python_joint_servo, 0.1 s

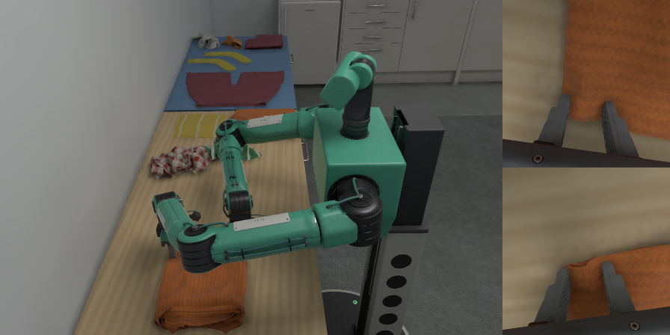R joints 72 21 -98 118 68 -85 100, 390 -6 801, 0 1 -100, 0 100 1, 34. L joints 85 11 -106 77 -92 72 -113, 626 -6 801, 1 0 -100, 0 100 0, 34. Torso joints 607. Base. Camera 302 1088 1896, 3 -82 -57, -100 -2 -3
right.servo_j([1.257, 0.365, -1.714, 2.068, 1.191, -1.483, 1.740])
right.gripper.move(0.034)
left.servo_j([1.481, 0.198, -1.855, 1.348, -1.602, 1.251, -1.969])
left.gripper.move(0.034)
torso.move(0.607)
base.move(0.000, 0.000, 0.000)

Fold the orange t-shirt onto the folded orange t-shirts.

right.servo_j([1.256, 0.355, -1.718, 2.060, 1.189, -1.489, 1.744])
right.gripper.move(0.028)
left.servo_j([1.476, 0.203, -1.858, 1.350, -1.605, 1.247, -1.971])
left.gripper.move(0.028)
